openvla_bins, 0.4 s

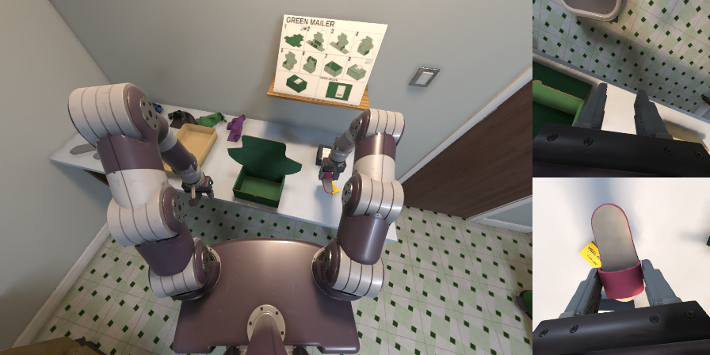R 299 -3 872, 1 54 84, -100 -3 3, 57. L -250 77 734, 1 53 85, -100 0 1, 40. Base. Head 0 57. Camera 1653, 0 -54 -84

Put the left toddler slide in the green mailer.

73 161 104 128 134 135 120 128 128 128 128 128 128 109 128 128 128 128 128
